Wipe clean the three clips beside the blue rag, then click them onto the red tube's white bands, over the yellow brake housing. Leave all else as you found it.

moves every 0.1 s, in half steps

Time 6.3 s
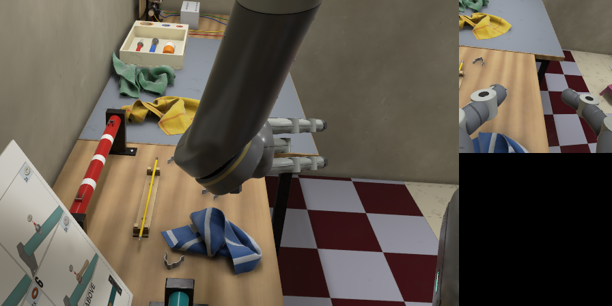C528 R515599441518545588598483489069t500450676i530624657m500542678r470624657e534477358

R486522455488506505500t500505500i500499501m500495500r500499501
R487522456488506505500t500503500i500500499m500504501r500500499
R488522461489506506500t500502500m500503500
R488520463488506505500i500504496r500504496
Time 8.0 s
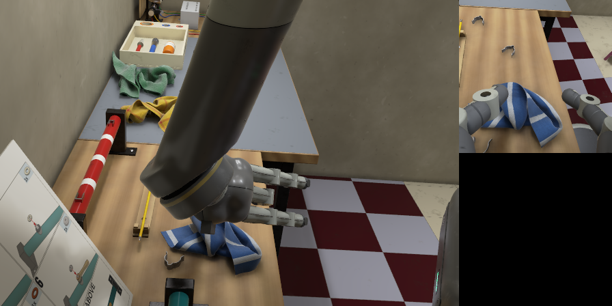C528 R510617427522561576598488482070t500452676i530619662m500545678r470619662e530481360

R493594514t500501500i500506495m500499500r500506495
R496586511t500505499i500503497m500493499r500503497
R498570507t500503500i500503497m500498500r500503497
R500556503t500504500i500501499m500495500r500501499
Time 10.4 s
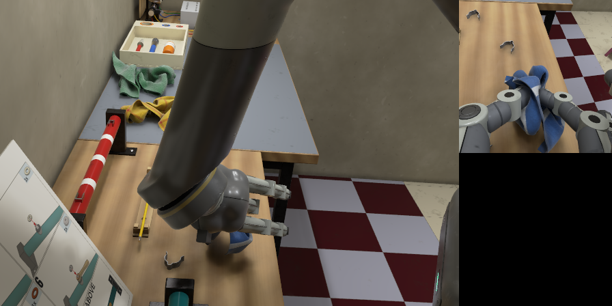C528 R511619429525562574597490476003t500484674i530594676m500510676r470596676e525486361

R540462501495550509500t500507498m500491497
R547484497493566511500t500509497m500488495
R550496492495574512500t500511496m500486494
R548502486495578512500t500512495m500484492
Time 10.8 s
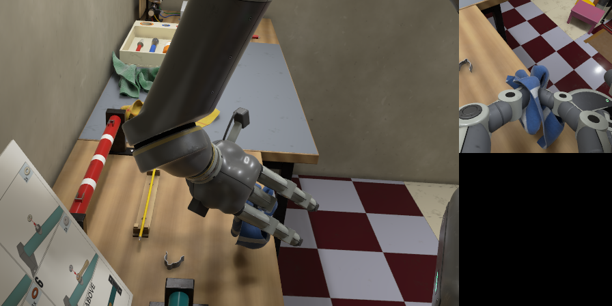C528 R522615427551568553575496433002t500485674i530594676m500510676r470594676e530481370

R544502481496578511500
R539502478496578511500
R531502474496578511500
R524502472496578511500
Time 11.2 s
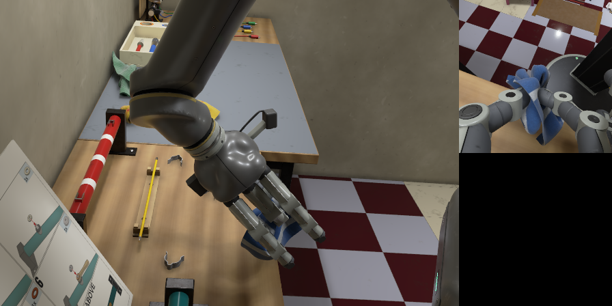C528 R530616421565574517526499403002t500485674i530594676m500510676r470594676e531482381

R517502470496578511500
R511500470496580511500
R505500472495580509500
R498500473495578509500
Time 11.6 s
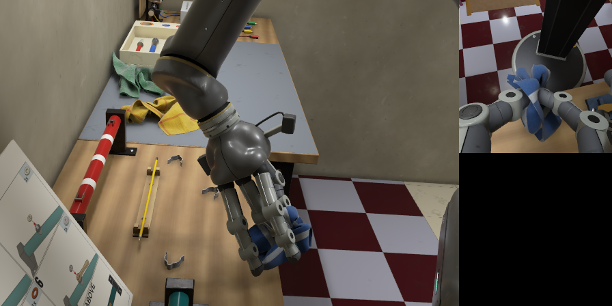C528 R531616414557579478469496405002t500485674i530594676m500510676r470594676e536481391

R491500476495578509500
R486498480495580509500
R483498486494580508500t500511496
R478498489495578507500
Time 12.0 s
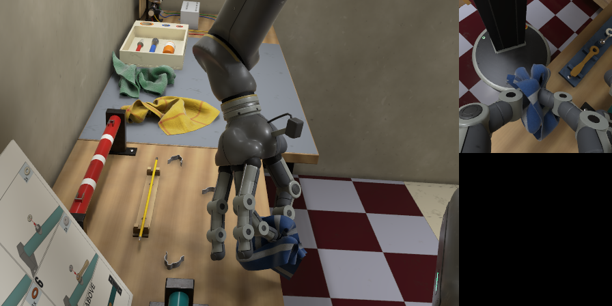C528 R528615409530581449422490438002t500485674i530594676m500510676r470594676e543479400

R475496495495578507500e531490521
R472494500494578508500m500483492e531488519
R470494507494578508500
R470494514494578508500t500511495
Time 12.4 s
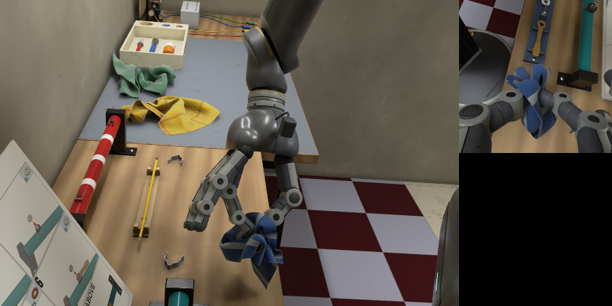C528 R520614409493579439402484491001t500486674i530594676m500510676r470594676e549476404

R474492522492578509500
R473492527492580509500
R475492536492582509500
R479490541492582509500
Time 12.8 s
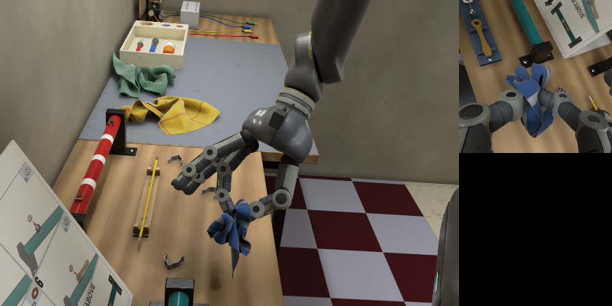C528 R513611416454574451415480549001t500486674i530594676m500510676r470594676e558473406

R486490543492582509500e526486497
R493490539492578512500
R500492534493566511500
R503494529495550507500
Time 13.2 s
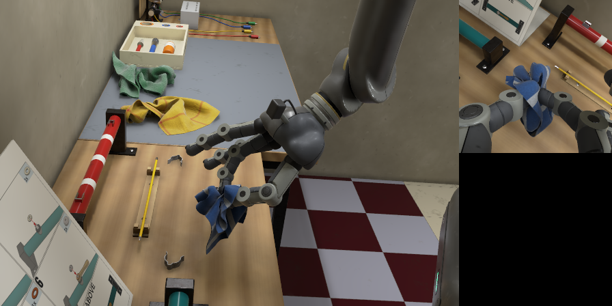C528 R511609425430568478453479586001t500486674i530594676m500510676r470594676e563470405

R502498519498530504500
R501500507498512501500
Rt500509497m500486494
Rt500505498m500492497r500499500
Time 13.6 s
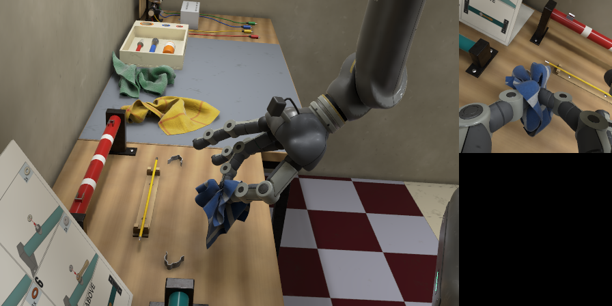C528 R511609426427567484461479590001t500486674i530594676m500510676r470594676e564469405

Rt500504499m500494498
hold
R496506498r500501500
R481520493
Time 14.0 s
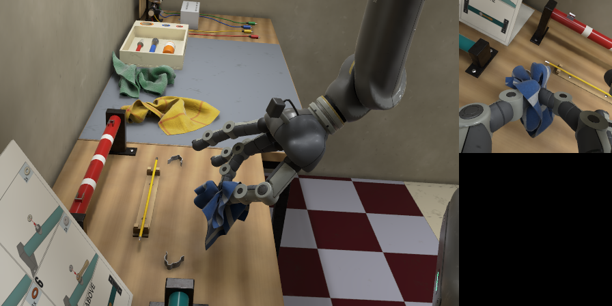C528 R511610426427567484461479590002t500485675i530594676m500511677r470594676e563470405

R464536485
R449550480
R442558478t500506498i500501500m500491497
R442560478t500507497m500489495
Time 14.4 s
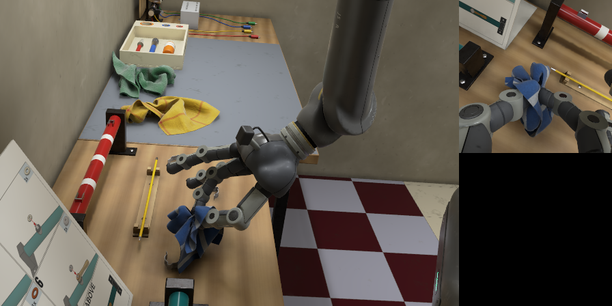C528 R499621422427567483461479590002t500485675i530595676m500510677r470594676e553478410

R447558477t500509496m500487494
R455552480t500511496m500485493
R467546486t500512495m500483492
R478538492m500482492
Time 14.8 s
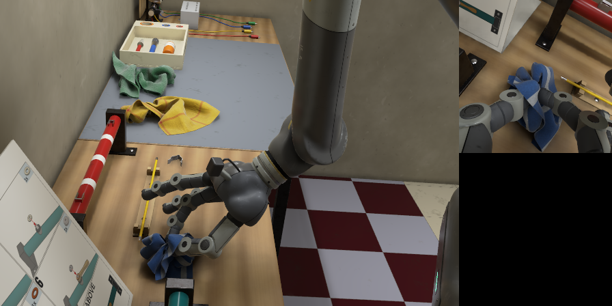C528 R490632418427567484461479590001t500486675i530595676m500510677r470594676e541488412

R482528497i500499500m500483492
R473512505t500507498m500489496r500499500
R480502498t500504499m500493498
R511500478
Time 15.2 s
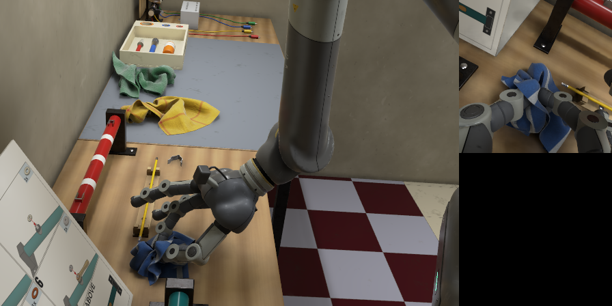C528 R487635417427567484461479590002t500486675i530594676m500511677r470593676e538492412

R535500476t500505498m500492497r500501500
R533500514t500506498
R510500541
R472502523
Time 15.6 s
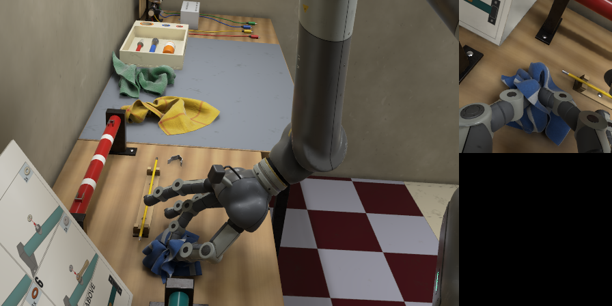C528 R491635420427567484461479590002t500486675i530594676m500511677r470595676e540491414

R459500488
R494500461
R531498472
R535498518
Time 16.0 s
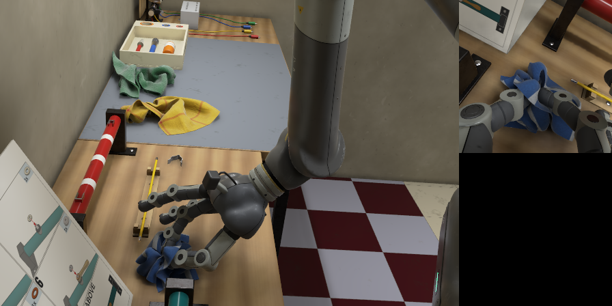C528 R491635415427567484461479590002t500486675i530594676m500511677r470594676e538491412

R509500542
R470502520500500500500
R462500498
R504500499
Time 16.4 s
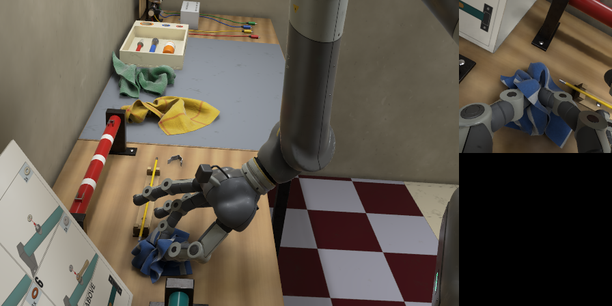C528 R487635419427567484461479590002t500486675i530594676m500511677r470594676e538492413

R538500499
R524500472
R488500461
R461500493
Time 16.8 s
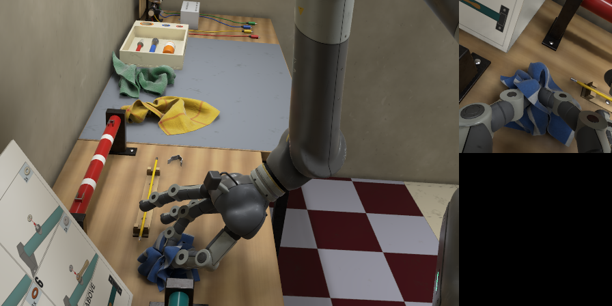C528 R489635414427567484461479590002t500486675i530594676m500511677r470594676e538491412

R472500529e502502506
R518500537
R541498512
R521498469
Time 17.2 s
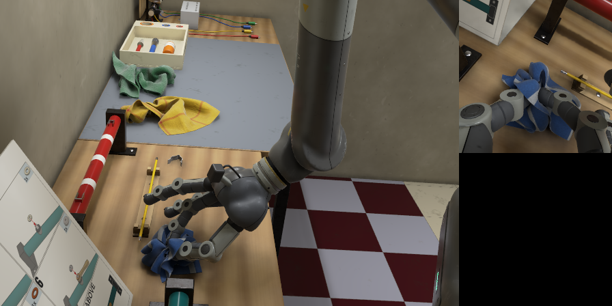C528 R492635419427567484461479590002t500486675i530594676m500511677r470594676e540491415

R487502459
R462502495
R466500525
R500500518
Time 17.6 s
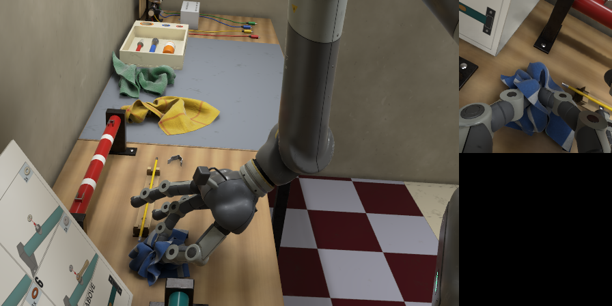C528 R486635418427567484461479590002t500486675i530594676m500511677r470594676e537492412

R523500499
R519498495
hold
hold
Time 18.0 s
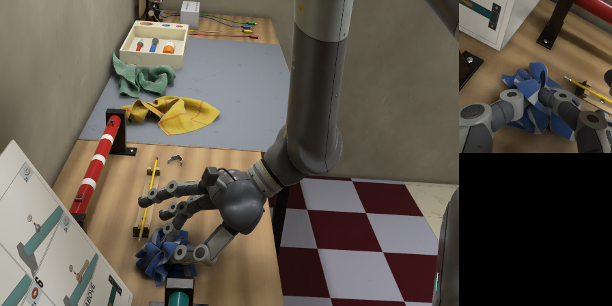C528 R489635418427567484461479590002t500486675i530594676m500511677r470594676e538491413

hold
R503478500
R510454502
R526432510
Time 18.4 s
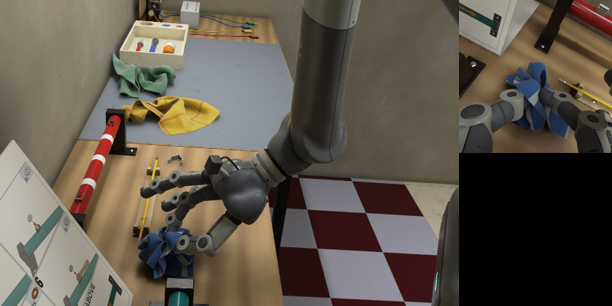C528 R491628418427567484461479590002t500486675i530594676m500511677r470594676e541487411

R540420517500502500500
R540414524500508500500t500507497m500491496
R533418527499514498500t500508497m500488495
R524440551500530497500t500509496m500486494
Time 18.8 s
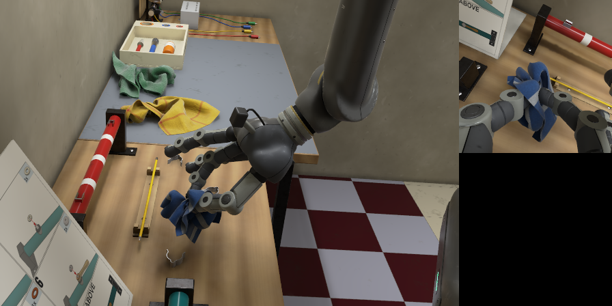C528 R499610424426567491470479593002t500486675i530594676m500511677r470594676e556471402

R515464578500542497500t500511496m500484493
R512480596499546498500t500512495m500482492
R512488599500546500500t500514494m500480490
R512508584501542502500
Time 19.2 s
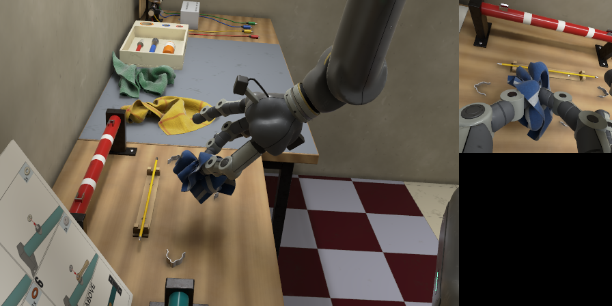C528 R502607445428568516502480598001t500486675i530594676m500511677r470594676e560468398

R511532566503536503500e468528527
R508554563503522503500e458548550
R509566568e457562567
R509570570e462568573
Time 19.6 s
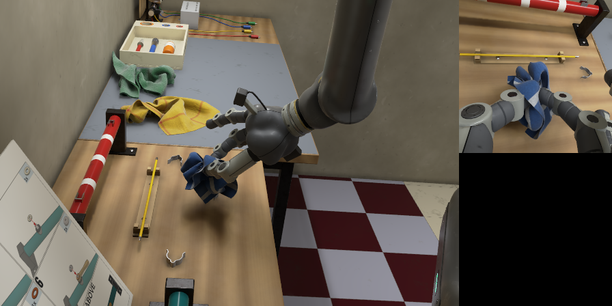C528 R504619460430567525515479597001t500486675i530594676m500511677r470594676e552477408

R510568565e472566570
R509560555
R509552545
R506544532
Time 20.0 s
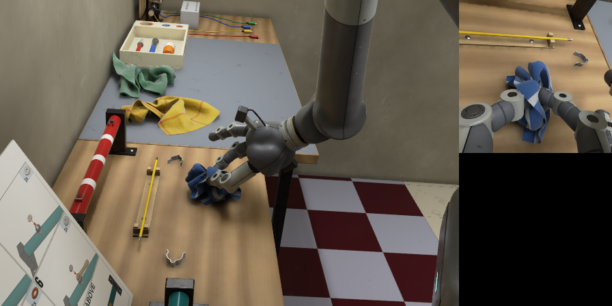C528 R506631471430567525515479597001t500486675i530594676m500511677r470594676e548491421

R506536516
R515522496t500509496m500486494
R523506487t500505498m500491497r500499500
R509500514
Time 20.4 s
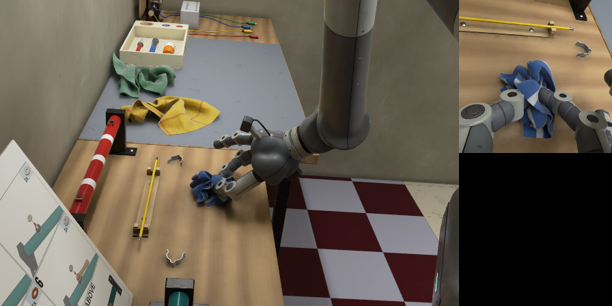C528 R509635471430566526515479596002t500486675i530594676m500511678r470594677e547495425

R485500538t500506498m500490496
R467502514m500491497r500501500
R466500471
R503498463t500508497m500489495
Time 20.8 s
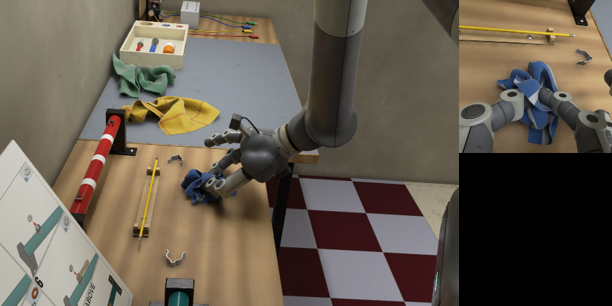C528 R503635471430566526515479597002t500486676i530594676m500511678r470594676e545496424

R541500484t500506497m500491496
R530500524t500507497m500490495
R492500543t500509497m500487495
R465502511t500507497m500490496
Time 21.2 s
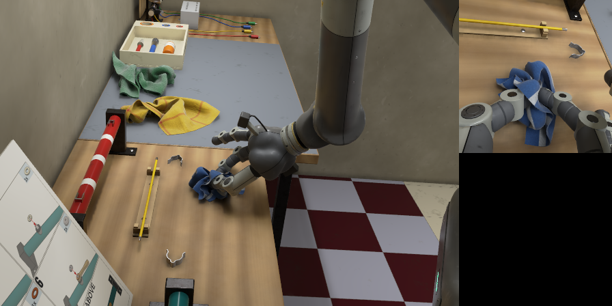C528 R506635476430566526515479596001t500486676i530594676m500511678r470594677e546496425

R466500471e486494483
R505498465t500508497m500488495e501490492
R539498481t500506497m500490496
R512500498t500508497m500488495
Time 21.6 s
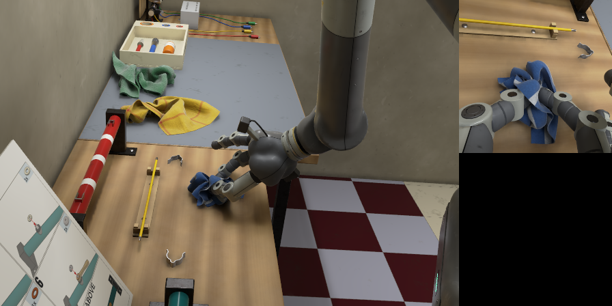C528 R508635470430567526516479596002t500486676i530594676m500511678r470594677e546495424

R466500510t500506497m500490496
R476502528t500508497m500488495
R518500537t500506497m500491496
R539498507t500508497m500488495
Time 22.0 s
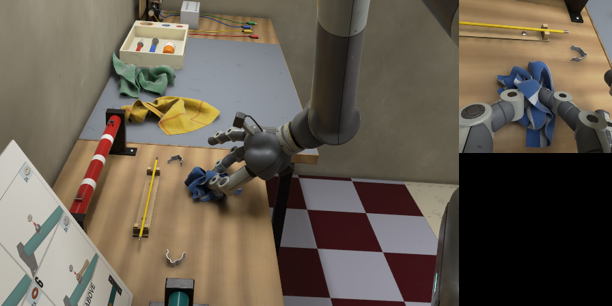C528 R507635476430567526515479596002t500486676i530594676m500511678r470594677e546496425

R526498466t500506497m500491496
R483500464t500507498m500489496
R455502496m500491496
R480502529
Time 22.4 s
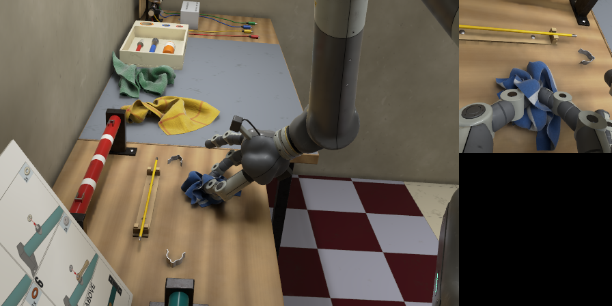C528 R503635472430566526515479597002t500486676i530594676m500511678r470594677e544495423

R520500540e521504522
R538498505t500508497m500488495e521496516
R529498466t500506497m500490496e507490499
R500500474e496494493
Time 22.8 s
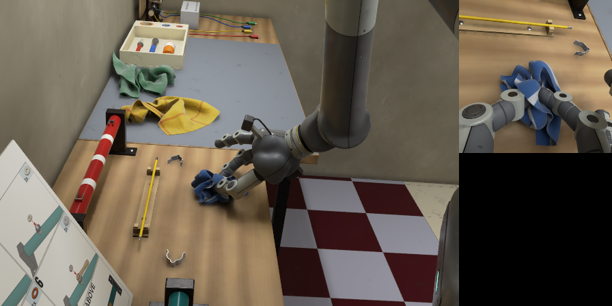C528 R509635471430566526515479596002t500486676i530594676m500511678r470594677e547495425

R480500504
R483502514
hold
hold
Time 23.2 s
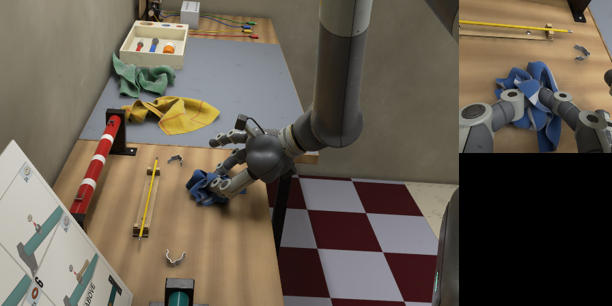C528 R506635473430566526515479596002t500486676i530594676m500511678r470594677e546495425

hold
R500496500
R500478497
R498456491
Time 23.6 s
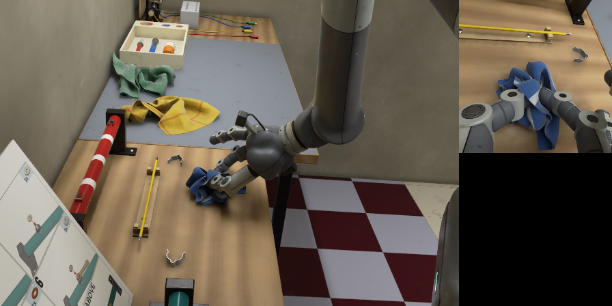C528 R506632472430566526516479596002t500486676i530594676m500511678r470594677e547494424

R495434473
R491420458
R485412463t500507497m500489495
R476416484t500509497m500487495
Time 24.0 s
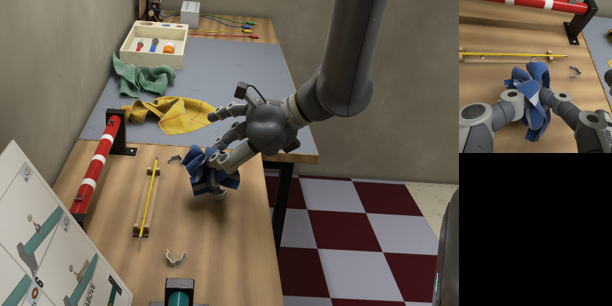C528 R504614465430566526516478596001t500486676i530594676m500511678r470594677e552479411

R451444525499502498500t500510496m500485494
R427476563t500509497m500487495e490508503
R422502575t500510496m500485494e476530528
R435516575501502502500t500512495m500483492e470542535
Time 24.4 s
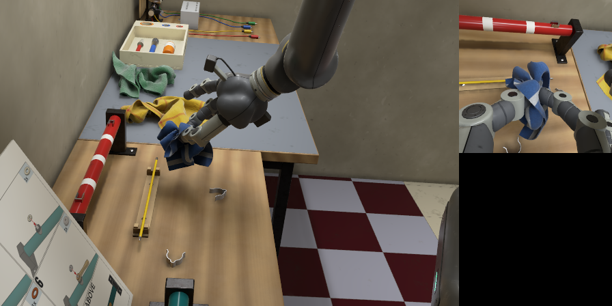C528 R489610478431567526516479596001t500486676i530594676m500511678r470594677e552478409

R461536572501502502500t500513494m500480491
R481558571t500514493m500478489
R492568572
R496568568
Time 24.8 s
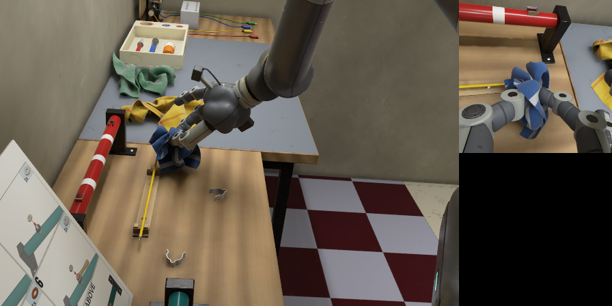C528 R485622493431567526517479596001t500487676i530594676m500511678r470594677e545491420

R498560557
R497554544
R497546531
R502536519
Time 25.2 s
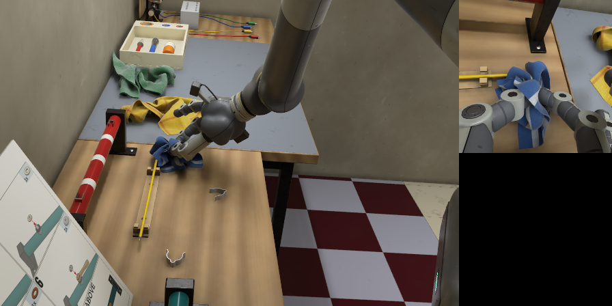C528 R484633502431567526517479596001t500486676i530594676m500511678r470594677e543504429

R518520506t500512495m500482492
R527508498t500508497m500488495r500499500
R501500514t500507497m500490496
R469500528
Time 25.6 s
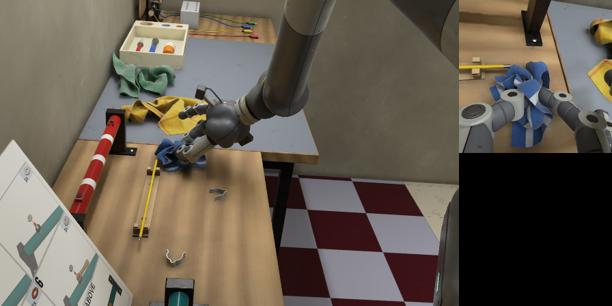C528 R485635505430566527517479596001t500486676i530594676m500511678r470593677e543507431

R463502497r500501500
R481500458
R520498468t500508497m500488495
R545500504t500507497m500490496
